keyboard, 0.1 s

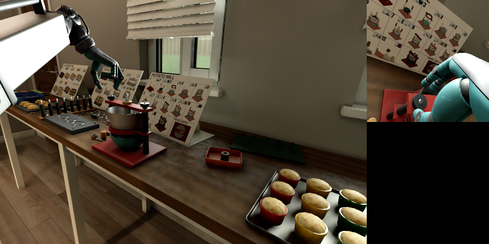R -274 99 711, 0 100 1, 91 0 42, 38, tips 15 21 122, 24 74 123, 6 75 123, -9 31 77, -18 32 69. Base. Camera 331, 1 30 95, 100 -4 0

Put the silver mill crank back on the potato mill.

> a12 f2 w5 q4
